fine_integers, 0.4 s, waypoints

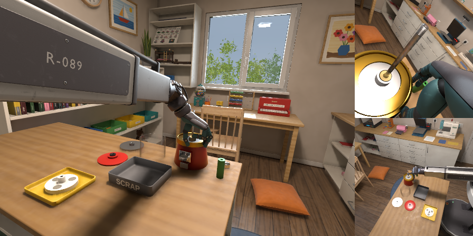R 750 -115 115, 0 0 -100, 36 -93 0, 53, tips 15 13 122, 24 81 123, 6 81 123, -9 31 79, -18 32 70. Base. Camera 82 -237 380, 93 28 -24, 30 -95 4
75041,-11547,11528,30859,5683,38,5296,1501,1349,12186,2390,8145,12302,637,8145,12327,-900,3135,7880,-1821,3196,7045,0,0,0

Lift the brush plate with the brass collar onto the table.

75628,-11665,14447,30634,7424,646,5282,1478,1350,12188,2358,8141,12309,634,8150,12324,-909,3180,7842,-1786,3228,7114,10,-9,1
